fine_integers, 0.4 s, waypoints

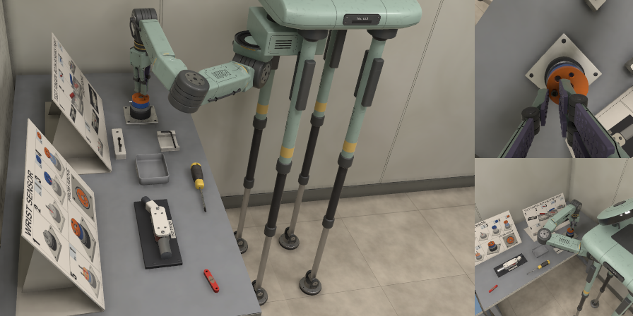R 564 -109 107, 0 0 -100, 73 68 0, 13. Base. Camera 815 1570 1075, -28 -76 -59, -96 27 11
56355,-10865,10729,12533,28789,2,1298,0,0,0

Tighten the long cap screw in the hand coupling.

56453,-10925,10687,-2303,31368,-30,1232,8,-11,0
